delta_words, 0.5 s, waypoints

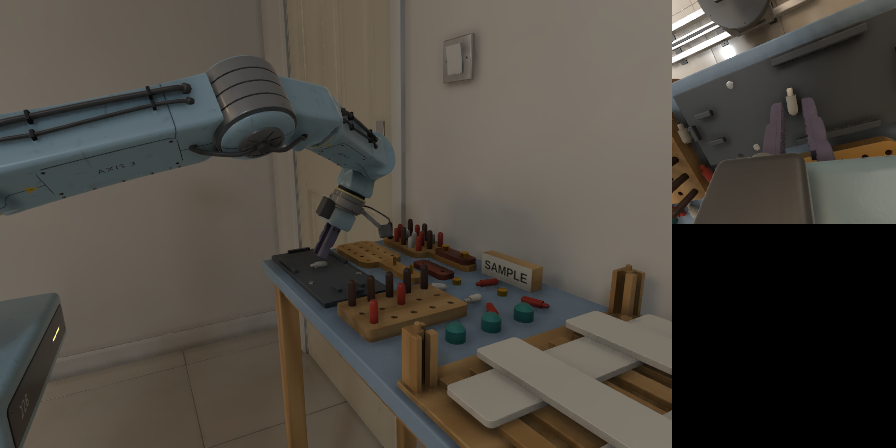R -34 233 773, -47 87 -15, -30 0 95, 18. Base. Camera 278, -1 23 97, 100 4 0

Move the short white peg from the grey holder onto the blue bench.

R down 19 away 2 tipaway 0 B500500500
